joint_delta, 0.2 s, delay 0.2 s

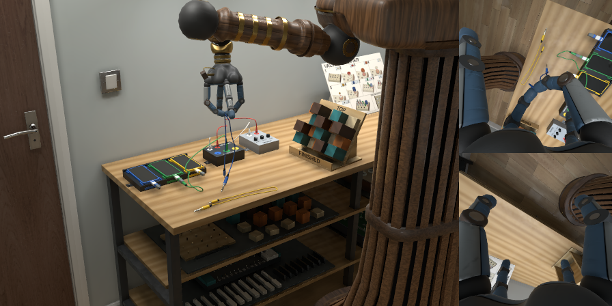R joints 100 83 -89 134 85 -96 -57, 411 -496 283, 0 0 -100, 0 100 0, 195, tips 0 -110 179, 109 0 179, 0 109 179, -109 0 179. L joints 94 104 -99 131 100 -88 -67, 371 497 299, -26 6 -96, 20 98 1, 0, tips 0 8 165, 135 0 167, 0 -8 165, -127 0 171. Torso joints 406. Base. Camera -1331 1165 938, 85 -34 -39, -38 -93 -1

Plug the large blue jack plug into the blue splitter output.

Rt500500500i500500500m500500500r500500500 L484456464553418551536500t500495496i501500500m500507495r500500500 B500500500
